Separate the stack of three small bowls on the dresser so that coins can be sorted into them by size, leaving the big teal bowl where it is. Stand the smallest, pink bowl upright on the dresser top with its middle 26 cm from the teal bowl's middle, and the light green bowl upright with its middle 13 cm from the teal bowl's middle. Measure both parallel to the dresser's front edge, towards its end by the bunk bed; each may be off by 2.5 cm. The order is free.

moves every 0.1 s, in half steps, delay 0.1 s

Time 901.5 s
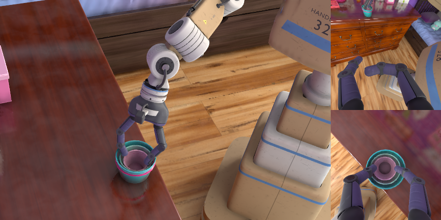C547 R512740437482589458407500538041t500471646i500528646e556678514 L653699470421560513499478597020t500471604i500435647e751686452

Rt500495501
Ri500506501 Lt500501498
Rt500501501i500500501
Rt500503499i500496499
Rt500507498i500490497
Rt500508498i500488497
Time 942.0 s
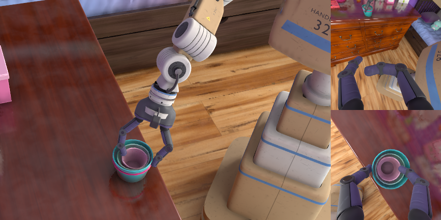C547 R514741437476588459404483521060t500462646i500538646e553674517 L653699470421560513499478597020t500471604i500435647e751686452

hold
hold
Lt500500498
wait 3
Lt500500501
hold
Lt500500502
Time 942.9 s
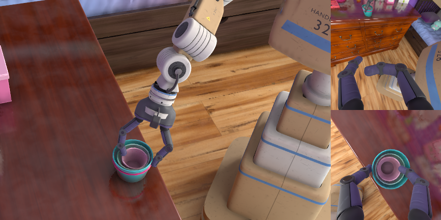C547 R514741437476588459404483521060t500462646i500538646e553674517 L653699470421560513499478597020t500471604i500435647e751686452

Lt500500501
hold
Lt500500498
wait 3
Lt500500501
hold
Lt500500502
hold
hold
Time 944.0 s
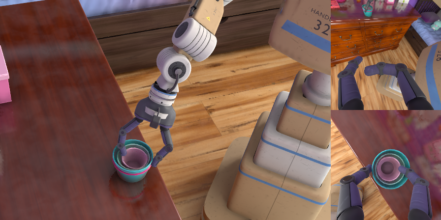C547 R514741437476588459404483521060t500462646i500538646e553674517 L653699470421560513499478597020t500471605i500435647e751686452

hold
Lt500500498
Lt500500497
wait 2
Lt500500501
hold
Lt500500502
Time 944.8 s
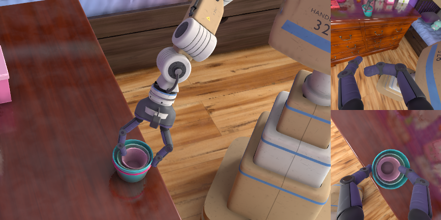C547 R514741437476588459404483521060t500462646i500538646e553674517 L653699470421560513499478597020t500471605i500435647e751686452

Lt500500502
hold
hold
hold
Lt500500498
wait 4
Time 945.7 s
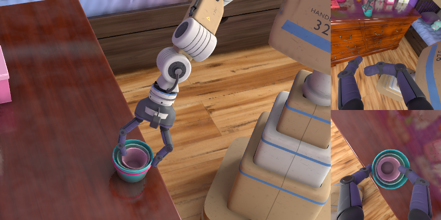C547 R514741437476588459404483521060t500462646i500538646e553674517 L653699470421560513499478597020t500471604i500435647e751686452

Lt500500501
Lt500500502
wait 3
Lt500500499
Lt500500498
hold
hold
Lt500500501
hold
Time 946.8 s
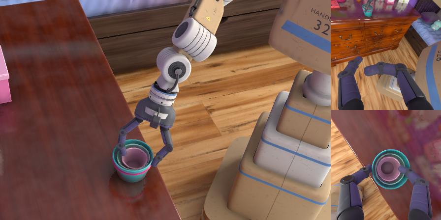C547 R514741437476588459404483521060t500462646i500538646e553674517 L653699470421560513499478597020t500471604i500435647e751686452

hold
Lt500500501
hold
Lt500500499
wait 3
Lt500500501
hold
Lt500500501
hold
